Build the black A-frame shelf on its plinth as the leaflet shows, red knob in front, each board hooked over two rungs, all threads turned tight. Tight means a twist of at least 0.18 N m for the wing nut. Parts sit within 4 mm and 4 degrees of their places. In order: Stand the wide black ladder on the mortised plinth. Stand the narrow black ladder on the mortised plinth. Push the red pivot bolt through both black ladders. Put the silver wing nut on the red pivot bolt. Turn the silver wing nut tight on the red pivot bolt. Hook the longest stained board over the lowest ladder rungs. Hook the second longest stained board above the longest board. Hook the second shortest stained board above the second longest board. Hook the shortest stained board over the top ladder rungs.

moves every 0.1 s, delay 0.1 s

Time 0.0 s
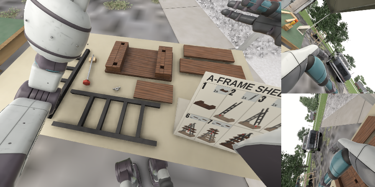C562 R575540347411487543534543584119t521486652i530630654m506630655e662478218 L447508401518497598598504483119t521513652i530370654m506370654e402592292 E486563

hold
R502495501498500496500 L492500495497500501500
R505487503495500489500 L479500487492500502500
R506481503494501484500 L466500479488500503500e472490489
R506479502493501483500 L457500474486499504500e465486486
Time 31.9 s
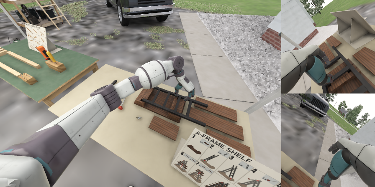C550 R651545354507600505535493593119t521486652i530630654m506630655e668554235 L573645365501600500416501554042t521473653i530411655m506411655e459600324 E504550

L500502500
L499514500
L499527501500500501500
L499535501e503509495
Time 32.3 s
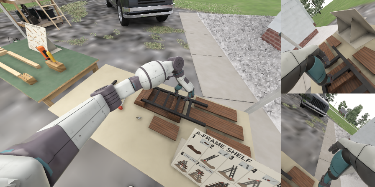C550 R651545354507600505535493593119t521486652i530630654m506630655e668554235 L572650365501600500416501554042t521473653i530411655m506411655e459602323 E504550

L500534501
L500531500
L500524500
L499518500
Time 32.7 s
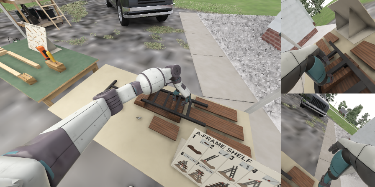C550 R651545354507600505535493593119t521486652i530630654m506630655e668554235 L572663365500600500416500555042t521473653i530411655m506411655e461605320 E504550

L500514499
L500508500
hold
hold
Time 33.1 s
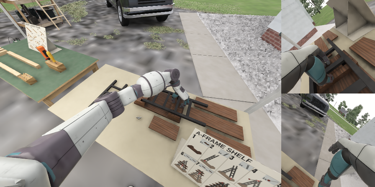C550 R651545354507600505535493593119t521486652i530630654m506630655e668554235 L572668365500600500416500555042t521473653i530411655m506411655e462607319 E504550

hold
Lt500498500i500503500m500502500
Lt500495500i500507500m500505500
Lm500505500
Lt500496500i500507500m500506500
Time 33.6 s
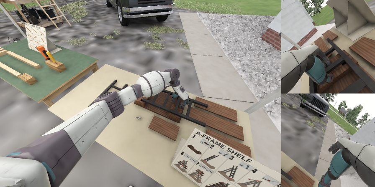C550 R651545354507600505535493593119t521486652i530630654m506630655e668554235 L572668365500600500416500555033t521469653i530417655m506415655e462607319 E504550

Lt500496500i500507500m500506500
Lt500496500i500507500m500506500
Lt500496500i500507500m500506500
Lt500496500i500502499m500506500
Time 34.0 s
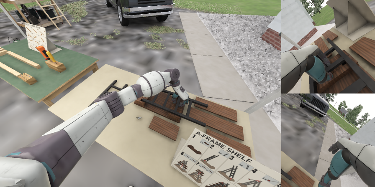C550 R651545354507600505535493593119t521486652i530630654m506630655e668554235 L572668365500600500416500555022t521465653i530424656m506422655e462607319 E504550

Lt500495500m500506500
Lt500495500m500506500
Lt499500500m500506500
Lt501492497i499507498m500503498
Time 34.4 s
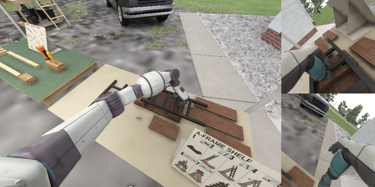C550 R651545354507600505535493593119t521486652i530630654m506630655e668554235 L572668365500600500416500555016t521462654i530424655m506428656e462607319 E504550

Lt502482494i499512496m500506496
Lt503473491i499516495m501508495
Lt502475492
Li500515495
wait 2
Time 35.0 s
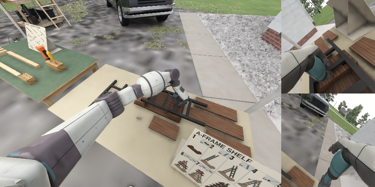C550 R651545354507600505535493593119t521486652i530630654m506630655e668554235 L572668365500600500416500555012t522460653i530426654m506428654e462607319 E504550

Lt504476491
hold
hold
Lt502476492
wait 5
L500493500
L500484500
L500475500
L500471499
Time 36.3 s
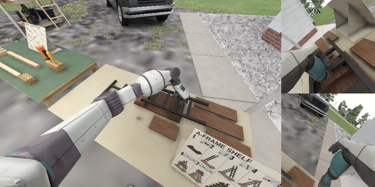C550 R651545354507600505535493593119t521486652i530630654m506630655e668554235 L572662365500600500416500555012t522460653i530427654m506428654e461605320 E504550

L500472499
L500476500e496489507
L500486501
hold
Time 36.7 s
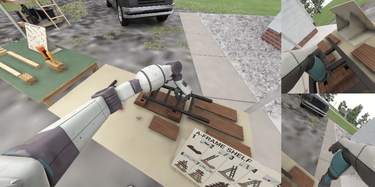C550 R651545354507600505535493593119t521486652i530630654m506630655e668554235 L572653365500600501416500555012t522460653i530427654m506428654e459602323 E504550

hold
hold
R509501504507498504500e506483472 L493490497499499497500
R516503508513496507500e510461445 L486482494498499494500
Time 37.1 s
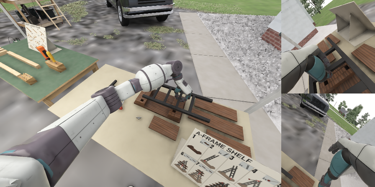C550 R652546355505600508534491594119t521486652i530630654m506630655e669552231 L571652364502600499416502554012t522460653i530427654m506428654e457602322 E504550

R518500504514495508500e507441437 L483479492498499493500
R514499501513495507500e502435442 L486481491498499493500
R515500499512495506500e496434449 L486481494497499494500
R520505490510494505500e491439448 L483481494496499493500
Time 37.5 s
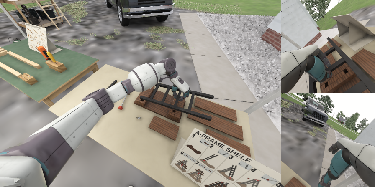C550 R658547358495597525528477593119t521486652i530630654m506630654e671530209 L566644362512599497416512553012t522460653i530427654m506428654e446606322 E504550

R524509479508491503500 L481478493496499492500
R527511469505492497500 L480473492497498490500
R527520463500496491500 L478470489496498489500
R524530464496500489500 L476471489495498489500
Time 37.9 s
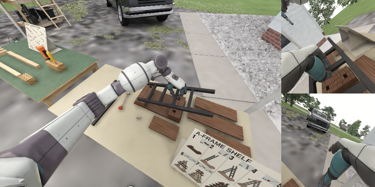C550 R669553347497595530517471594119t521486652i530630654m506630654e665511191 L557633358527596492417527549012t522460653i530427654m506428654e433611318 E504550

R524534468494503489500 L476470491495499489500
R524537472493504491500 L476471491495499489500
R525537472493506492500 L476471491495498489500
R524536470494506494500 L477471490495498489500
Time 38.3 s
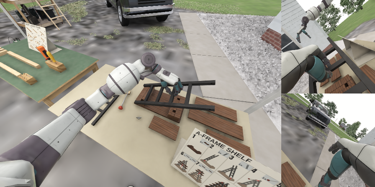C550 R680568333512597522519476595119t521486652i530630654m506630654e660502183 L548620353543589487422544545012t522460653i530427654m506428654e422616311 E504550

R522535467495506496500 L477471489496499489500e476509486
R521533464495506499500 L478472490496499489500e478508486
R520532463495507500500 L479474492496498490500
R519529465496506501500 L481477492496499491500
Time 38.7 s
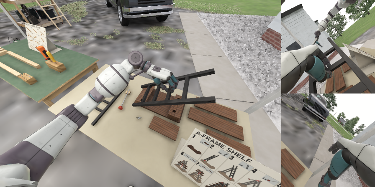C550 R689582318516598514527482595119t521486652i530630654m506630654e657496178 L539607349557581484429558540012t522460653i530427654m506428654e413619305 E504550

R516528467497505501500 L484480493496499492500
R514523473498505501500 L487483494497499493500
R511518478498504501500 L488485495498499495500
R507511486 L491490496499500496500
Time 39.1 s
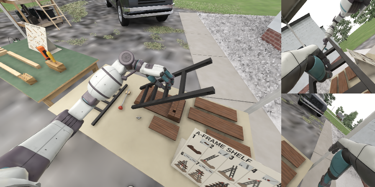C550 R695592306515598510534486593119t521486652i530630654m506630654e654494174 L533600346565574482435567536012t522460653i530427654m506428654e408622300 E504550

R502504494 L496495498
hold
hold
hold
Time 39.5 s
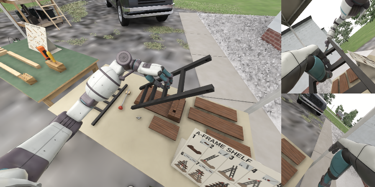C550 R695593304515598509534486593119t521486652i530630654m506630654e654494173 L532598345567572481436568536012t522460653i530427654m506428654e408623299 E504550

B500501500
L500499500 B501503498
R500500500 B501506497
B502509495
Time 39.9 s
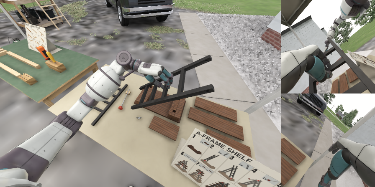C550 R695594304515598509534486593119t521486652i530630654m506630654e654494174 L532598345567572481436568537012t522460653i530427654m506428654e407623299 E504550

B502512494
B503515492
B504518491
B504520489
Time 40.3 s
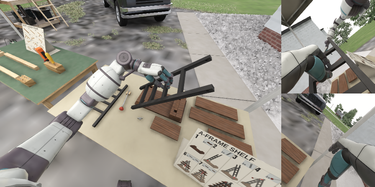C550 R695594304515598509534486593119t521486652i530630654m506630654e654494174 L532598345567572481436568537012t522460653i530427654m506428654e407623299 E504550

B504522488
B505525486
B506528485
R499499500 B507530484
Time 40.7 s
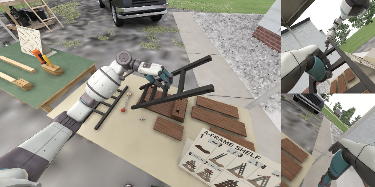C550 R695594304515598509534486593119t521486652i530630654m506630654e654494174 L532598345566572481436568537012t522460653i530427654m506428654e407623299 E504550

B507532483
B507533482
B507535481
B508536481
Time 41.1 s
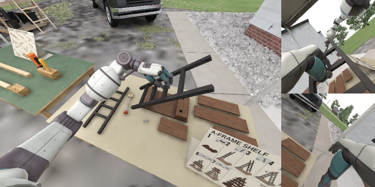C550 R695594304515598509534486593119t521486652i530630654m506630654e654494174 L532598345567572481436568536012t522460653i530427654m506428654e408623299 E504550

B508537480
B508538480
B508539479
B509540479
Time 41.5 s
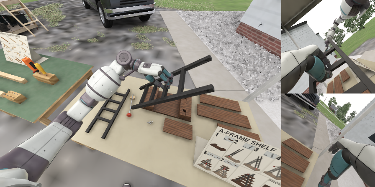C550 R695594304515598509534486593119t521486652i530630654m506630654e654494174 L532598345567572481436568536012t522460653i530427654m506428654e408623299 E504550

B509540478
B509540478
B508540478
B508540479
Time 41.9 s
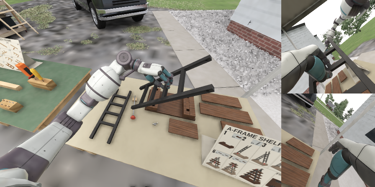C550 R695594304515598509534486593119t521486652i530630654m506630654e654494174 L532598345567572481436568536012t522460653i530427654m506428654e408623299 E504550

B508539479
B508538480
B508537480
B508536481
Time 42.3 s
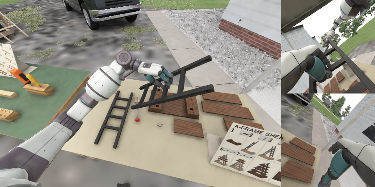C550 R696593304515598509534486593119t521486652i530630654m506630654e654494174 L532598345567572481436568536012t522460653i530427654m506428654e408623299 E504550

B508535481
B507533482
B506531483
B506529485
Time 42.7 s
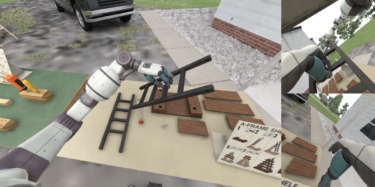C550 R696593304515598509534486593119t521486652i530630654m506630654e654494173 L532598345567572481436568536012t522460653i530427654m506428654e408623299 E504550

B506527486
B505525487
B504522488
B504519490
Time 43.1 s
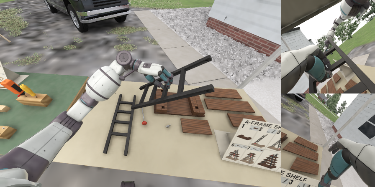C550 R696593304515598509534486593119t521486652i530630654m506630654e654494173 L532598345567572481436568536012t522460653i530427654m506428654e408623299 E504550

B504517491
B503514492
B502511494
B501508496
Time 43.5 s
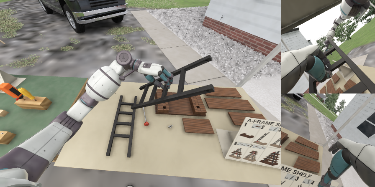C550 R696593304515598509534486593119t521486652i530630654m506630654e654494173 L532598345567572481436568536012t522460653i530427654m506428654e408623299 E504550

B501505497
hold
hold
hold
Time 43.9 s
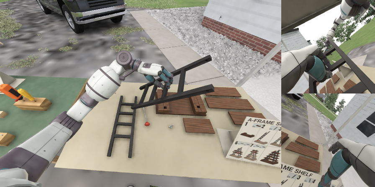C550 R696593304515598509534486593119t521486652i530630654m506630654e654494174 L532598345567572481436568536012t522460653i530427654m506428654e408623299 E504550

hold
hold
hold
L507499510499498496500
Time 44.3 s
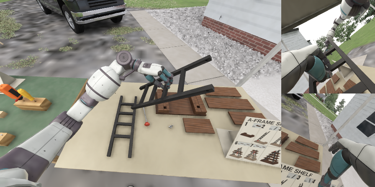C550 R695593304515598509534486593119t521486652i530630654m506630654e654494174 L532598345567572481436568536012t522460653i530427654m506428654e408623299 E504550

L516499522498496492500
L524500530498495489500
L528500533498494487500
L532503533497493487500
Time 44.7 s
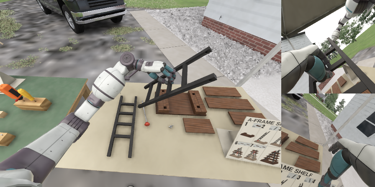C550 R695594304515598509534486593119t521486652i530630654m506630654e654494174 L541598357578560484446578530012t522460653i530427654m506428654e420627299 E504550

L534505531496492487500
L536507530496492488500e540509498
L536507528495492490500
L533508525495493491500
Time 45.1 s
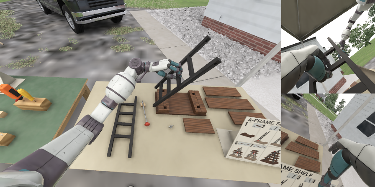C550 R695593304515598509534486593119t521486652i530630654m506630654e654494174 L557600370589545488458589519012t522460653i530427654m506428654e438631299 E504550

L529511520496494493500
L523510516496495494500
L517507512497496496500
L509505506499498498500
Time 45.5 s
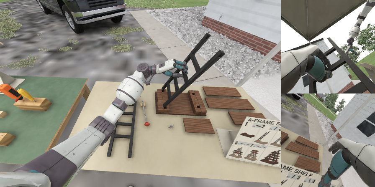C550 R695594304515598509534486593119t521486652i530630654m506630654e654494174 L567604377593536491465593511012t522460653i530427654m506428654e450632297 E504550

L503501502500499499500
hold
hold
L498502500500499500500
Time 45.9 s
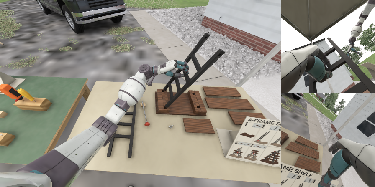C550 R695594304515598509534486593119t521486652i530630654m506630654e654494174 L568604378593535492466594511012t521460653i530427654m506428654e452633297 E504550

L497505501
L496506501499499500500
L496505501499499499500
L497505501
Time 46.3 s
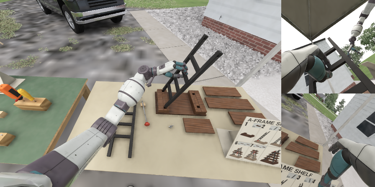C550 R695594304515598509534486593119t521486652i530630654m506630654e654494174 L567607379594534493467594509012t522460653i530427654m506428654e451634296 E504550

L498504500
L499503500
L499504500
L500503500
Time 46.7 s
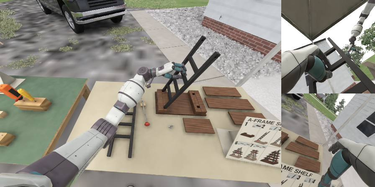C550 R695594304515598509534486593119t521486652i530630654m506630654e654494174 L566609379594534493467594509012t521460653i530427654m506428654e451634295 E504550

L501503500
L500503500
L499504500
L498504500
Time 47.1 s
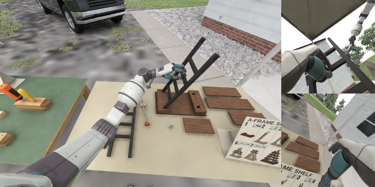C550 R695594304515598509534486593119t521486652i530630654m506630654e654494174 L566610379594534493467594509012t521460653i530427654m506428654e452635294 E504550

L498503500
hold
hold
hold
L498504500e496499501
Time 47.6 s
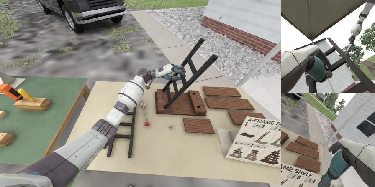C550 R695594304515598509534486593119t521486652i530630654m506630654e654494174 L566611379594534493467594509012t521460653i530427654m506428654e452635294 E504550

L497508500
L496510500
L497509500
L497508500
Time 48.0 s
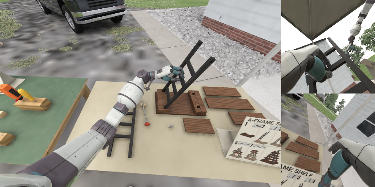C550 R695594304515598509534486593119t521486652i530630654m506630654e654494174 L564615379594533493467594509012t522460653i530427654m506428654e451635294 E504550

L497507500
L497507500
L498505500
L499503500
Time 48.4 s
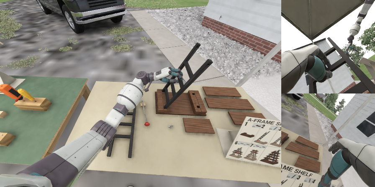C550 R695594304515598509534486593119t521486652i530630654m506630654e654494174 L563618379594533493467594509012t521460653i530427654m506428654e451636293 E504550

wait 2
L499501500t502487497i500507498m500504499
L498501500t501500500i500501500m500501500
Lt500501500i500499500m500500499
L498500500m500500499
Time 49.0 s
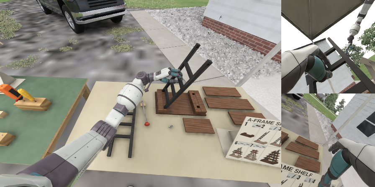C550 R695594304515598509534486593119t521486652i530630654m506630654e654494174 L563618379594533493467594509015t522461653i530426655m506427655e451636293 E504550

L498500500t500501499i500500499m500500499
L496499500t500501500m500499500
L490497501t500505500i500496500m500495500
L483494501t500507500i500491500m500490499
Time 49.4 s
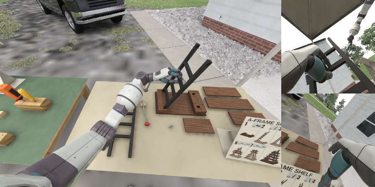C550 R695594304515598509534486593119t521486652i530630654m506630654e654494174 L562618379594534493467594509018t522463653i530424654m506425655e449636293 E504550

L474491502t500509500i500488500m500487500
L469489502t500509500i500490500m500489500e477500500
L468488502t500505500e477500500
L471489503e480500500
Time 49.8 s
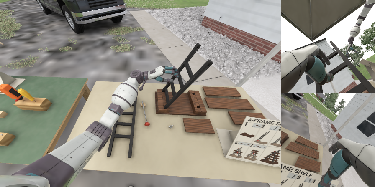C550 R695594304515598509534486593119t521486652i530630654m506630654e654494174 L551614380594534493467594509042t521473653i530411654m506411654e440636292 E504550

L483494502e489499500
hold
hold
hold
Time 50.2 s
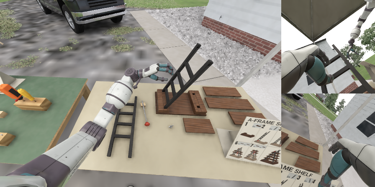C550 R696593304515598509534486593119t521486652i530630654m506630654e654494174 L545612381594534493467594509044t521474653i530410654m506410654e438636292 E504550

L500499500
L499499500
L499499500
hold
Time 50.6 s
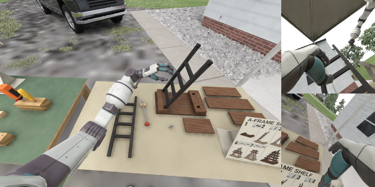C550 R695594304515598509534486593119t521486652i530630654m506630654e654494174 L544612380594534493467594509044t521474653i530410654m506410654e438636292 E504550

L500499500
hold
hold
hold
R487508503500500501500t500503501i500497501m500496500 L492499496501499503500
